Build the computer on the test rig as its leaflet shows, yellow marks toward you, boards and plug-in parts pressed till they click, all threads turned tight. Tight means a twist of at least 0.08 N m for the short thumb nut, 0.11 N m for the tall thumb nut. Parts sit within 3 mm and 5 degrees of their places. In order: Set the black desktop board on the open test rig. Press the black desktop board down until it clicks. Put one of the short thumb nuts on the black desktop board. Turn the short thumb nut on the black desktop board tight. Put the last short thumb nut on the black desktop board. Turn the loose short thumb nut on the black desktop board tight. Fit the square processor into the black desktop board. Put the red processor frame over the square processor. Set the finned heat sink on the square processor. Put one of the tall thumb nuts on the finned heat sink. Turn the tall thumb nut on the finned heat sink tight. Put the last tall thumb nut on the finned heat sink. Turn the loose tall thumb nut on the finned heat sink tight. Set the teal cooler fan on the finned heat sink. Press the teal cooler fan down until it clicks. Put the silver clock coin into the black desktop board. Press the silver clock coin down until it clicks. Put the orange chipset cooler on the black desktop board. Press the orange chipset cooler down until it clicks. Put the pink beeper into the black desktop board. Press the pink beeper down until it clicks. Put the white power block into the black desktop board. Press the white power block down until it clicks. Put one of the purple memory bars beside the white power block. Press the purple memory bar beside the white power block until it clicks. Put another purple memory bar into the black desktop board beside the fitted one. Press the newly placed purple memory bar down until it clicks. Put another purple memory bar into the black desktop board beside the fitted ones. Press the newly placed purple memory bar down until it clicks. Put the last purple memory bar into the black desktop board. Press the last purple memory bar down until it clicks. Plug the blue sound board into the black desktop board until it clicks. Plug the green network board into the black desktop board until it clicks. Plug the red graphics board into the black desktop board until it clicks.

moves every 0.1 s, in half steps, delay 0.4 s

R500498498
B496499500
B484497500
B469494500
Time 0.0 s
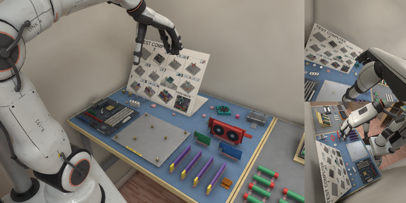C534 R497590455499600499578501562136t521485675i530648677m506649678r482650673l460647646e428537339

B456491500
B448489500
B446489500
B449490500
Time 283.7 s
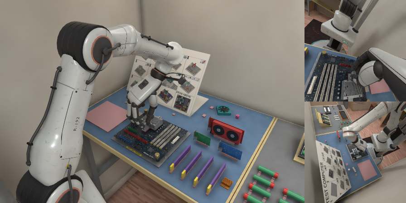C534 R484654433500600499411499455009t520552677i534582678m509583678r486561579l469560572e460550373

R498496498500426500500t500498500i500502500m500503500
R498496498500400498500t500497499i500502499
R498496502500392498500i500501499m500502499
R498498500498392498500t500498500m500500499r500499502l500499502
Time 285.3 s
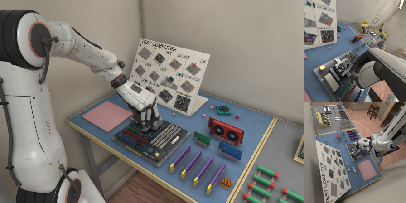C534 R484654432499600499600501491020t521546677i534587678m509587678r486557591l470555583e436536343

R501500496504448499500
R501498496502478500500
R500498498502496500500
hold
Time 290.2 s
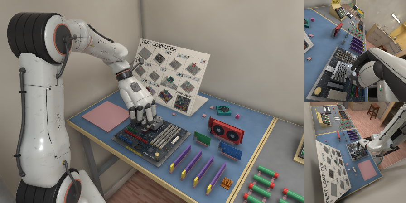C534 R484654433499600500578501438019t522546677i534586678m508587678r486557590l469556580e439540360

R499500496502408500500l500500502
R499498496502420498500
R499500496502428500500
R499500496504454501500
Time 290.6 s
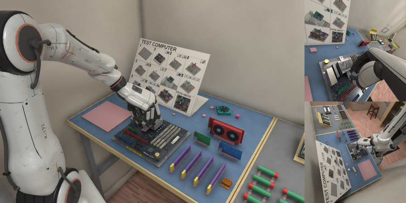C534 R484654432499600499599501513019t522546677i534586678m508587678r486557593l469556583e435536337

hold
hold
hold
Rt500502500i500498500m500498500
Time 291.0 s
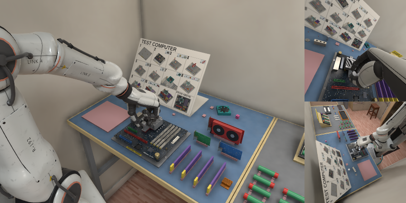C534 R484654432499600499581501559019t522546677i534586678m508587678r486557593l469556584e432536326

R502498498500504500500t500506500i500494500m500494500
R500500498500510500500
R500500500500520500500t500501500i500494500m500494500
R500500500500548500500t500504499i500497499m500497499
R500502500498576500500t501512497i499495498m500495497r500500498l501500498
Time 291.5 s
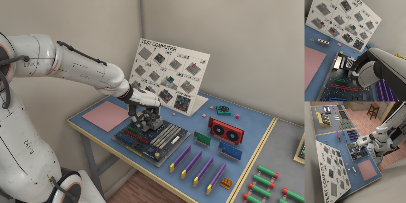C534 R484654432499600500580501559017t522547677i534585678m508586678r486557593l469556584e431536325

R500502502498592500500t502519494i498493497m500492495r500500496l501501496
R500500502498598500500t503521493i498492497m500491496r500500496
R502500500498604500500i498491497m500490496r500500496l501501496
R502500500498606502500r500500496l501501497
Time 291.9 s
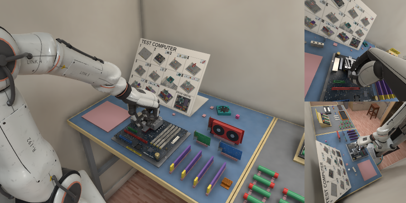C534 R484654432499600500593501536011t521549677i534581678m509582679r486557593l469556584e434536332

R504500501498606502500r500500496l500501497
R504502501498606502500r499501496l500501497
R504502501500606502500r499501496l500501497
R504502499500606502500
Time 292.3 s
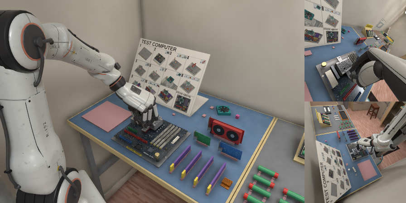C534 R484654432500600501592500462009t521551677i534580678m509581678r486557588l470557579e438539354

R504502499500606502500t504520493m499490495r500501497l500501497
R504502499500606502500
R505502497502608502500t504520494r500502498
R503502497502608502500
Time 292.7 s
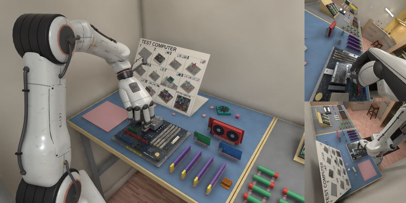C534 R484654433501600500536500407009t521551677i534580678m509582678r486558583l469559575e445546373

R503502497502606502500
R503502497503608503500i498490497r499502499
R503502497503578503500
R503500497503534503500
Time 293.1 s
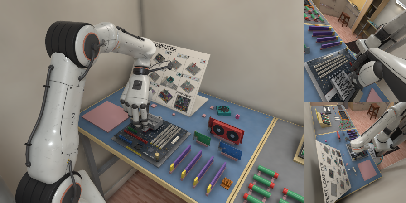C534 R484654433501600499458500409008t521551677i534580678m509581678r486559580l469560573e455551378

hold
hold
R500502498502498500500t503514496i498493497m500493497
R500502498502494500500t501504499i499498499m500498499
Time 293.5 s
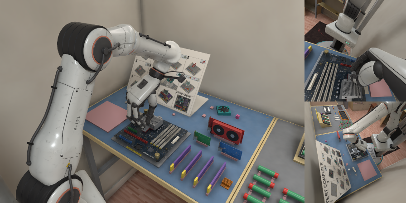C534 R484654433500600498411499454008t521551677i534580679m509582678r485561580l469560573e460550373

R500500498502484500500t500499500i500501500m500501500
R500500498500470500500t500499500i500501500m500501500
R500498498500440498500t500498500i500502500m500502500
R500496498500410498500t500498500i500502500m500502500
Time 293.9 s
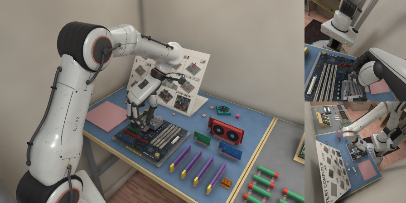C534 R484654433499600499411499454009t521551677i534581678m509582678r485561580l469560573e460550373

R498496500500394500500t500496500i500506500m500505500r500499502l500499502
R498498502498394500500t499496500i500504500r501496505l501497504
R498498500498392498500t500499500r500497509l501497508
R498498498498392498500i499499500m500499500r500500506l500499505
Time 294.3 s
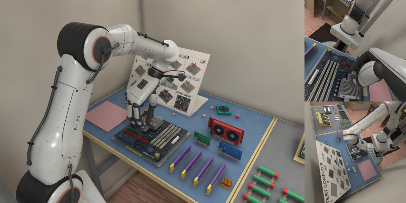C534 R484654433500600500432500427013t522549677i534583679m509584678r485561580l469560573e457551376

R498498498498394498500r500500504l500499503
R498498498500392498500r500500503l501500502
R497496497500392498500r500500503l501500502
R497496497500392498500r500500503l501500502
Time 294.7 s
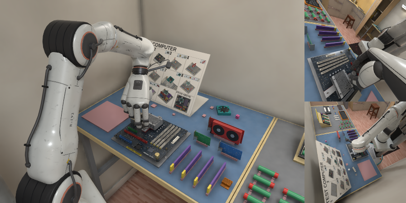C534 R484654433499600501507501400021t521546677i534587679m509589678r486557587l469556579e447547374

R498496498500394498500r500500503l500500502
R499498496500392498500l500500502
R499498496500398498500r500499502l501499502
R497500495502402500500
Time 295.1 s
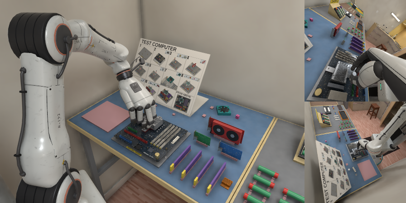C534 R484654433499600500577501436019t521546677i533586679m509587678r486558591l469556582e438539357

R497500495502414500500
R499500496502424498500
R501500496504438501500
R501500496504466501500
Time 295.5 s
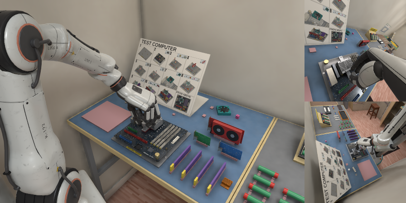C534 R484654432499600499599501510019t521546677i533586679m509587678r486557594l470556584e435536335

hold
hold
Rt500502500i500497500m500498500
R500500498500502500500t500506500i500494500m500494500
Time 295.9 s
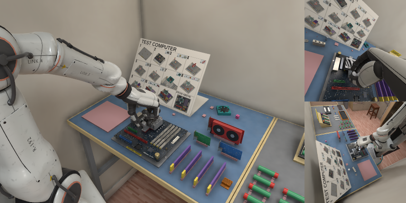C534 R484654432499600499581501559019t521546677i533586678m509587678r486557594l470555585e432536325

R500500498500510500500t500506500i500493500
R500500500500520500500t500501499i500493499m500494499
R500500500500548500500t500506498i500497498m500498498r500500499
R500500500500576500500t502514496i499495498m500495497r500500496l500501497
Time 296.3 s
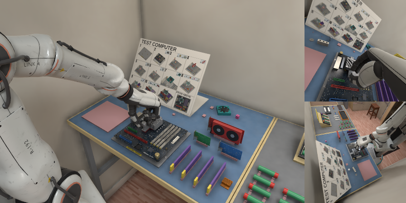C534 R484654432499600500580501559017t521547677i533585679m509586678r486557594l470555585e431536325

R500500500498590500500t503520494i498492497m499492496l501500496
R502500502498598502500t503521493i498491497m499491496r500500496l501501496
R502500502498604502500r500500496l501501496
R502500500498606502500r500500496
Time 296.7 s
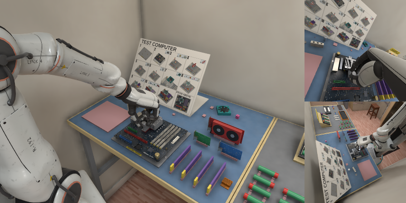C534 R484654432499600500593500535011t521549677i534580678m509583678r486557594l470555585e434536332

R502500500498606502500r500501496l500501497
R504500501498608502500i498491497m500491496r500501496l500501497
R504500499498606502500
R502500498500608502500r500501496l500501497
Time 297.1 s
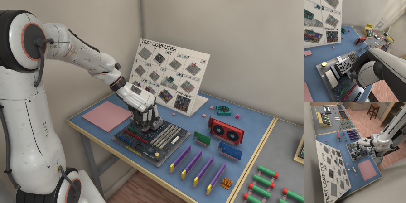C534 R484654432500600501593501462009t521551676i534580678m508582678r486557588l470557579e438539354

R502500498500606502500
R503502497499608504500
R503502497501608504500r499502498l500501498
R503500497502606502500
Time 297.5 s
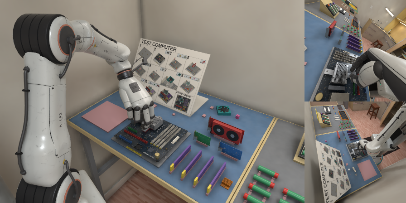C534 R484654433501600500536500407009t521551676i534580678m509582678r486558584l470558575e445546373

R503502497502608502500
R503502497503608503500r500502499
R503500497504578501500
R500500498504536501500
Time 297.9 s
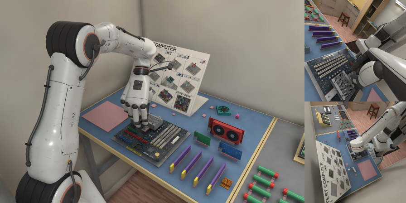C534 R484654433500600499458499409009t521551676i534580678m509582678r486559580l469559573e456551378

R500500498
hold
Rt503518494
Rt501509498i499496499m500496499
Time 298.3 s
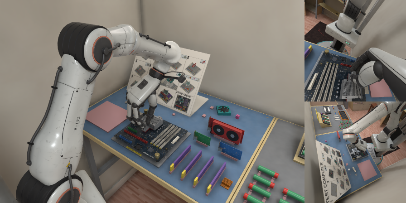C534 R484654433500600498411499454009t521551676i534580678m509582678r486561579l469559572e460550373

R500500498502496500500t500499500i500501500m500500501
R500500498502488500500m500501500
R500500498500480500500t500499500i500501500m500502500
R500498498500452500500t500499500i500502500m500503500
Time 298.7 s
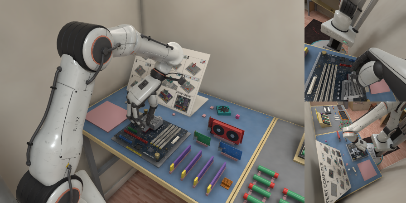C534 R484654433500600499411499455009t521551676i534580678m509582678r486561579l469559572e460550373

R500496500500418500500t500497500i500503500m500503500
R498496500500398498500i500503500m500503499
R498498502500394498500t499496500m500501499
R498498500498392498500r500500501l500500501
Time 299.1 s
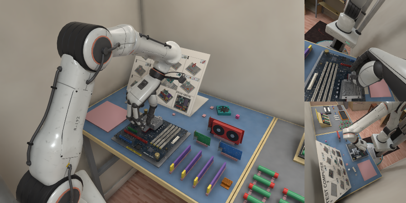C534 R484654432499600500421499439014t521549677i535582679m509585678r486561579l469559572e459551375

R498498500498390498500t499500500i499502500r500499502l500499502
R497498497498394498500t500501500r500499502
R498496498498394498500r500499502l502496504
R498496498498392498500r500496505l501497505
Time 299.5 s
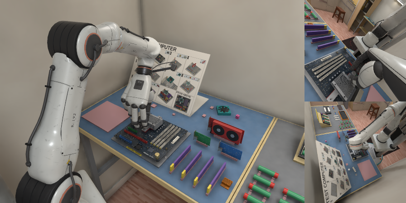C534 R484654433499600501489501401019t521545677i535585679m509587677r486561580l469559572e450549376

R498496498500392498500r500497509l501497505
R497498497500392498500l500500507
R497498497500394498500r500500506
R497498495500396500500l501501504
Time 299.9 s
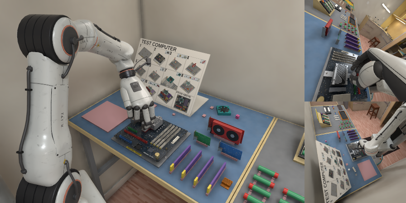C534 R484654433499600500556501417019t521546677i534587679m509587677r486560583l470556576e443544369

R499498496502398500500r500500502
R499500496502408498500
R499500496502418498500i500500499
R499502496502428500500
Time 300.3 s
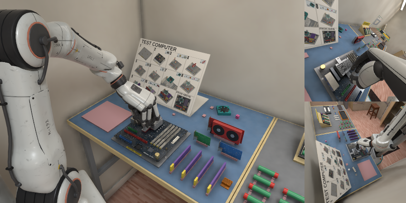C534 R484654432499600499600501494019t521546677i534587679m509587677r486557592l470556584e436536343

R499500496504454501500
R501498496
R500498498502498500500
hold
